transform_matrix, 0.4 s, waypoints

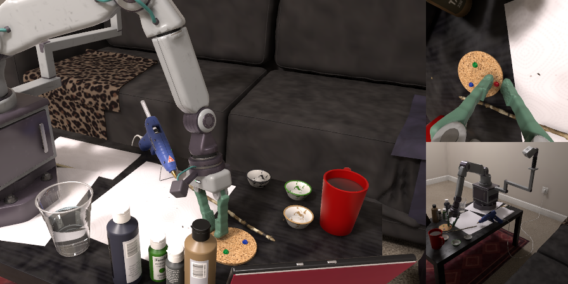R 476 76 21, 23 -13 -96, -84 47 -27, 17. Camera 678 -470 502, -33 83 -45, 92 38 3
matrix: -0.491 -0.839 0.233 0.476 -0.871 0.474 -0.130 0.076 -0.001 -0.267 -0.964 0.021; gripper: 0.017

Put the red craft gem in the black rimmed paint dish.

matrix: -0.539 -0.842 0.007 0.481 -0.842 0.539 0.008 0.078 -0.011 -0.002 -1.000 0.031
